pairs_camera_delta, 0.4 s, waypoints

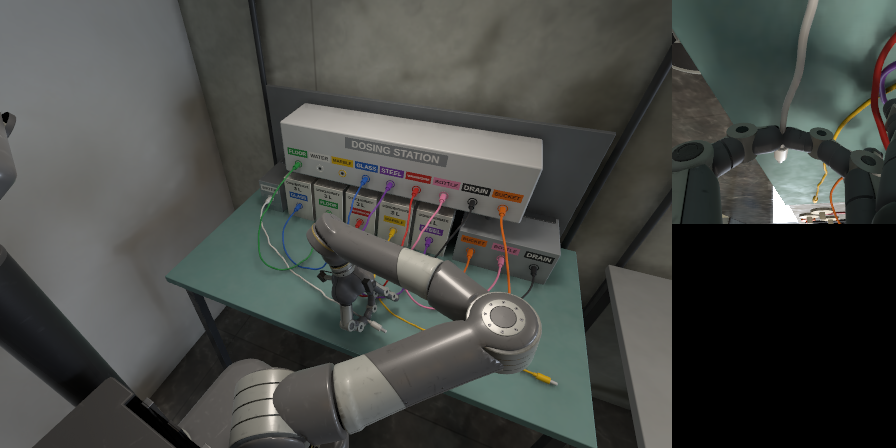R 81 254 911, 35 82 45, 58 -56 59, 0, tips 0 -13 158, 30 105 172, 0 8 161, -30 101 175. Base. Camera 1648, -2 -76 -65

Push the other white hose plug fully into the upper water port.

position x=-1 y=-31 z=-26 rotation rx=-0.5 ry=+0.8 rz=-1.1 thumb thumb_x=+0 thumb_y=+9 thumb_z=-6 index index_x=+0 index_y=-5 index_z=+3 middle middle_x=+0 middle_y=-17 middle_z=-10 ring ring_x=+0 ring_y=+6 ring_z=-4 | base forward=+0 left=+0 turn_left=+0.0
